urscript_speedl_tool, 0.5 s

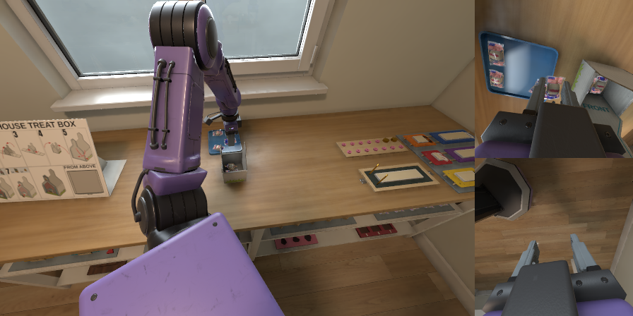R 440 405 -138, 0 100 -1, 98 0 22, 60. L -30 535 572, 1 100 1, 18 1 -98, 31. Base. Head 58 49. Camera 622, 0 75 66, 100 0 0

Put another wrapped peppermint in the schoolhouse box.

speedl(in_tool([0.000, 0.000, 0.000, 0.00, 0.00, 0.00]), a=5) # right
rq_move(93) # right
speedl(in_tool([-0.011, 0.167, 0.001, 0.00, -0.01, 0.04]), a=5) # left
rq_move(255) # left
set_base([0.000, 0.000, 0.000])
set_head([0.00, 0.00])
